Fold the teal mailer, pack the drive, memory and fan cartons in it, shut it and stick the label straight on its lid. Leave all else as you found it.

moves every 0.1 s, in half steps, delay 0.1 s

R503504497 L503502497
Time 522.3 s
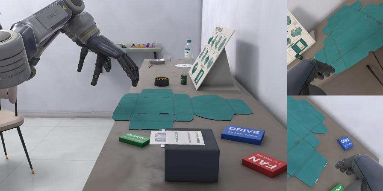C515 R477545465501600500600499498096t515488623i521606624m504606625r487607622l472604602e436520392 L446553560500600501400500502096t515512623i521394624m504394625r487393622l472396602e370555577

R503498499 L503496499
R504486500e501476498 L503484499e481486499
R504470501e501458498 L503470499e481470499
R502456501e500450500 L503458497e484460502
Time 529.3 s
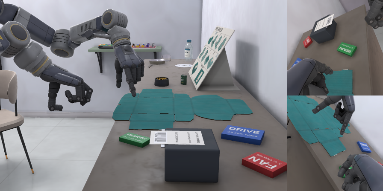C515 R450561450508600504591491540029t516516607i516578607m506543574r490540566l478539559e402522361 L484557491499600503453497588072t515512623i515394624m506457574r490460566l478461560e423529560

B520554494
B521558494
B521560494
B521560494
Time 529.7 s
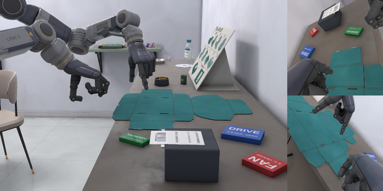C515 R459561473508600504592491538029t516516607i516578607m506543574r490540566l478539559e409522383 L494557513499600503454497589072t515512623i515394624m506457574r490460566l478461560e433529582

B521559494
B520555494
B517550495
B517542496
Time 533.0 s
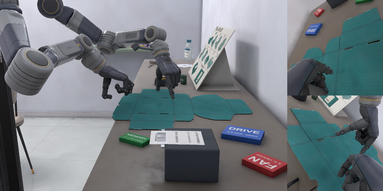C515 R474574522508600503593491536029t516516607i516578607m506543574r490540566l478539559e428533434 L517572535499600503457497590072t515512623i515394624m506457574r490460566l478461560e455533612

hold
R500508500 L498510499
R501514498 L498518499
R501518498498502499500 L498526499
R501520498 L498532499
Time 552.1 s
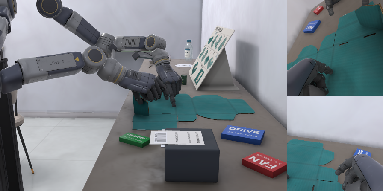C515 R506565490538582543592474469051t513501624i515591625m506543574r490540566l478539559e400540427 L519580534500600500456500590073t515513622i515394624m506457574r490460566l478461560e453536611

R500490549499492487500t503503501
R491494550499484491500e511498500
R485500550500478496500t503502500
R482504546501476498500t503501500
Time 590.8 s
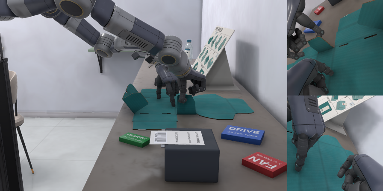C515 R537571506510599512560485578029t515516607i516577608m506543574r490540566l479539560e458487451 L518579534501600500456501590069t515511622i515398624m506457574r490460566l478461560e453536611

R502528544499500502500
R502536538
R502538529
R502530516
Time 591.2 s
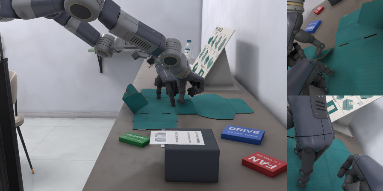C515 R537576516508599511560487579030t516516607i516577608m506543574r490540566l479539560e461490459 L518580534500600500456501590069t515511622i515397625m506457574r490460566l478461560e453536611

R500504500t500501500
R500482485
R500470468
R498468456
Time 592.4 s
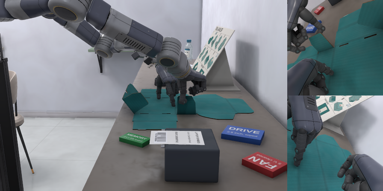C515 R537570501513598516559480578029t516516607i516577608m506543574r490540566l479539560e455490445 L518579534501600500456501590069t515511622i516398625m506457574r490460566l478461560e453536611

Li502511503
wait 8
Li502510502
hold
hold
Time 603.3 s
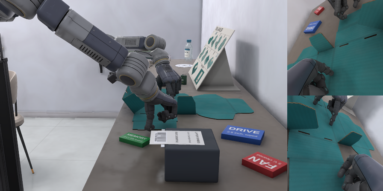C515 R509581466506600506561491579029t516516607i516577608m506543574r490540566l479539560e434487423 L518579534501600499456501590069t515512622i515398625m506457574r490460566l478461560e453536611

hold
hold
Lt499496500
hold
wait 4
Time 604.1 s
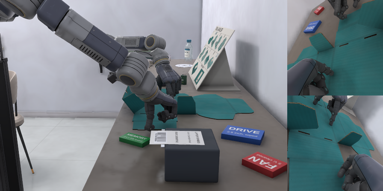C515 R509581466506600506561491579029t516516607i516577608m506543574r490540566l479539560e434487423 L518580534501600500456501590069t515511622i515398625m506457574r490460566l478461560e453536611

hold
hold
Li502511503
hold
hold
Li502510502
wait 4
Li502511503
hold
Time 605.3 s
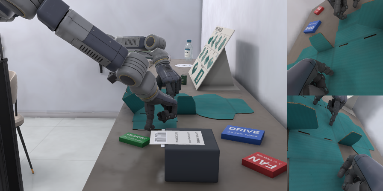C515 R509581466506600506561491579029t516516607i516577608m506543574r490540566l479539560e434487423 L518580534501600500456501590069t515511622i515398625m506457574r490460566l478461560e453536611

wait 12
R500512504
R502522507
R502518512
R502508516
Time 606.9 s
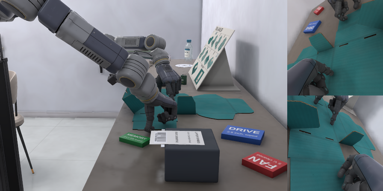C515 R509583467506600507561491579029t516516607i516577608m506543574r490540566l479539560e435488423 L518580534501600500456501590069t515511622i515398625m506457574r490460566l478461560e453536611

R501508520
R502506518
R501504513
R500502511
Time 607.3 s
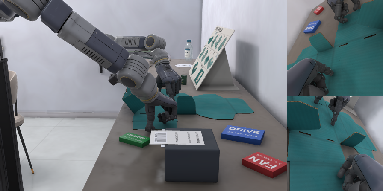C515 R509583469506600506561492579030t515515607i516577608m506543574r490540566l479539560e436488424 L518580534501600500456500590069t515511622i515398625m506457574r490460566l478461560e453536611

R500498511t502502500
R500494511503500499500t502502499
R500492511t503503499
R500490511504500500500t503503498
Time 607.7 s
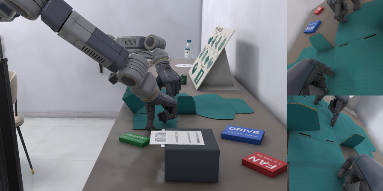C515 R509582469506600506561491579031t514514608i516577608m506543574r490540566l479539560e436487424 L518580534501600500456501590069t515511622i515398625m506457574r490460566l478461560e453536611

R499484513505500498500t503504498
R500478515506500496500t503504498
R502476518508500497500 Lt501497501i503510502
R501478520508500497500t503503498
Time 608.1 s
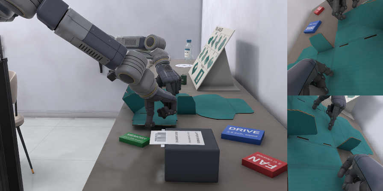C515 R509579470508599509561488578030t515515608i516577608m506543574r490540566l479539560e434486422 L518579534501600500456501590069t514511622i515399625m506457574r490460566l478461560e453536612

R501480524506500496500
R501482524506500496500 Lt502496501
R500482526508500497500t502503498
R502484529508500497500 Lt503496501i504509503
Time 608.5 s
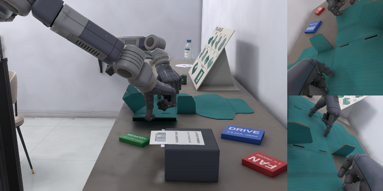C515 R509573472511599513560483578029t516516607i516577608m506543574r490540566l479539560e431485421 L519579534501600499456501590069t514512622i515400625m506457574r490460566l478461560e453537612

R501488530506498496500
R500490532506500496500 Li504509502
R502494533508500497500t501500499
R502496529508500497500t501499500 Lt504497501i504508502
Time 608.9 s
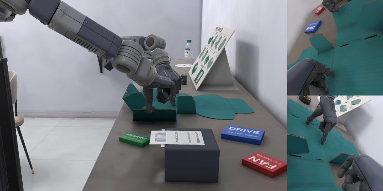C515 R509569476514598517560478577027t517519606i516577608m506543574r490540566l479539560e430484420 L519579534501600499456501590069t514512622i515400625m506457574r490460566l478461560e453536612

R500498511506500496500t500498500
R499500491507500494500t500497500
R499502476507500494500 Li504509502
R497506464507500494500t499498501 Lt503497500i503509502
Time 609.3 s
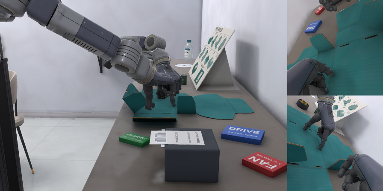C515 R510567478517596521559473576027t517518606i516577608m506543574r490540566l479539560e428487419 L519579535501600499456501590069t515511623i516399625m506457574r490460566l478461560e453536612

R498518467506500496500
R498532473t499499500 Lt503496501
R501538477503500499500 Lt504496501
R500538478503500499500 Lt503496501
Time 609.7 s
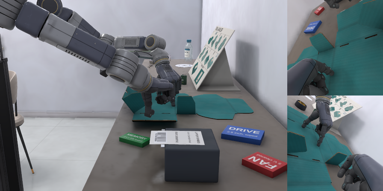C515 R509570471520595525558468575029t516516607i516577608m506543574r490540566l479539560e423494416 L519579534501600499456501590069t516511622i516399625m506457574r490460566l478461560e453536612

R498532482 Li502510502
R499524487501500498500
R501514492
Li501510503
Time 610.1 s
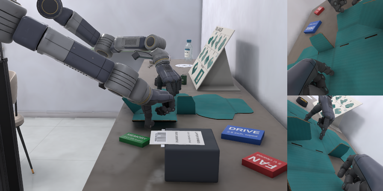C515 R509577467521594527557466575029t516516607i516577608m506543574r490540566l479539560e422500416 L519579534501600499456501590069t516511622i516398625m506457574r490460566l478461560e453536611

R500504500
Li501510502
hold
Li501509502
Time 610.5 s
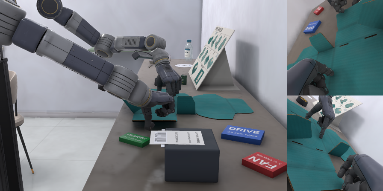C515 R509577467521594527557466575029t516516607i516577608m506543574r490540566l479539560e421501416 L518579534501600500456501590068t516511622i516399625m506457574r490460566l478461560e453536611

hold
Li501510502
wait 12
Li501510503
hold
hold
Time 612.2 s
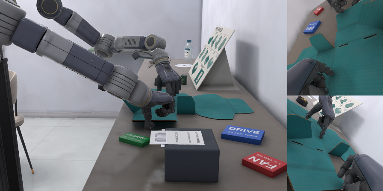C515 R509577467521594527557466575029t516516607i516577608m506543574r490540566l479539560e422501416 L518579534501600500457501590068t516511622i516399625m506457574r490460566l478461560e453536611

hold
Li501509502
Li501508502
hold
Li500507501
hold
Li501507501
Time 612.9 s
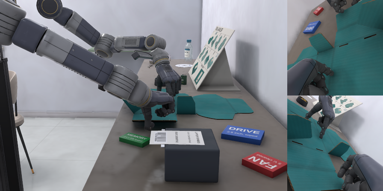C515 R509577467521594527557466575029t516516607i516577608m506543574r490540566l479539560e422501416 L518579534501600500457501590068t516511622i515398625m506457574r490460566l478461560e453536611

Li501507502
Li501508502
Li501509503
Li501510503
Li501511502
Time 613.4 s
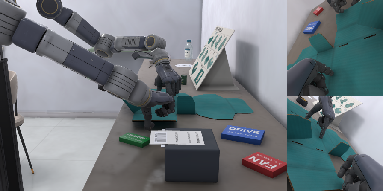C515 R509577467521594527557466575029t516516607i516577608m506543574r490540566l479539560e422501416 L518579534501600500457500590068t516511622i515398625m506457574r490460566l478461560e453536611

Li501510502
Li501509502
hold
Li501510502
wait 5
Li502510503
hold
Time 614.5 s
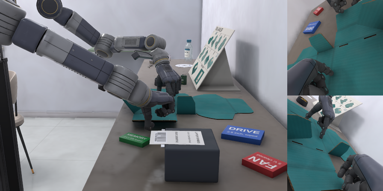C515 R509577467521594527557466575029t516516607i516577608m506543574r490540566l479539560e422501416 L518579534501600500457501590068t516511622i515398625m506457574r490460566l478461560e453536611

hold
hold
Li501510502
Li501509502
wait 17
R502502501e490512498
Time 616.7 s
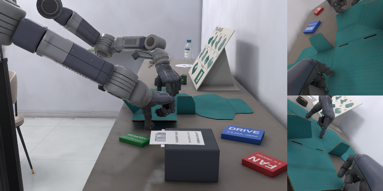C515 R509577467521594527557466575029t516516607i516577608m506543574r490540566l479539560e422501416 L518579534501600500457501590068t516511622i515398625m506457574r490460566l478461560e453536611

Re484526498
Re486524499
R501504503e483526500
R501506513e487524501 Li501510502
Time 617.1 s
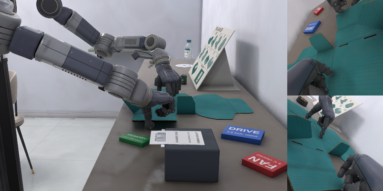C515 R509577467521594527557466575029t516516607i516577608m506543574r490540566l479539560e419506416 L518579534501600500457501590068t516511622i515398625m506457574r490460566l478461560e453536611

R499508530
R497500540
R498490542
R501472535497502501500
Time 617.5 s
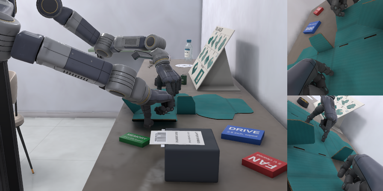C515 R508577473521594527557466575029t516516607i516577608m506543574r490540566l479539560e418509416 L518579534501600500457501590068t516511622i515398625m506457574r490460566l478461560e453536611

R502454527497502503500
R502448529496500505500
R502450533493500506500
R503456540491500507500
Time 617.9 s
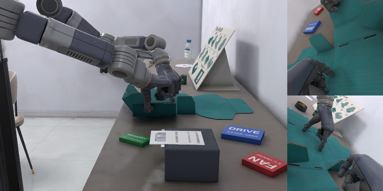C515 R508567480519595524559470575029t516516607i516577608m506543574r490540566l479539560e422499416 L518579534501600500457501590068t516511622i515398625m506457574r490460566l478461560e453536611

R505462547491500507500
R505466552491500507500
R505470553491500507500
R503478557493500508500
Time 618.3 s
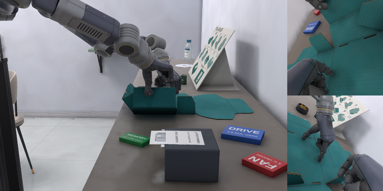C515 R509558490514598516560479577029t516516607i516577608m506543574r490540566l479539560e431482421 L518579534501600500457501590068t516511622i515398625m506457574r490460566l478461560e453536611

R504486560493500508500
R504490560493500506500e539452552
R505494562493500506500e536462551
R503502562494500504500e536472551
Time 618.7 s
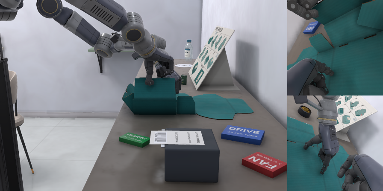C515 R509555502509599511561486578029t516516607i516577608m506543574r490540566l479539560e440469431 L518579534501600500457501590068t516511622i515398625m506457574r490460566l478461560e453536611

R504510560495500502500
R504512549495500502500
R503510536
R501502503
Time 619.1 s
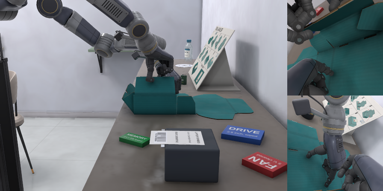C515 R510556514506600507561491579029t516516607i516577608m506543574r490540566l479539560e448464443 L518579534501600500457501590068t516511622i515398625m506457574r490460566l478461560e453536611

R499492465503500497500
R497494432509500495500
R494502412511500494500
R494512407512500492500
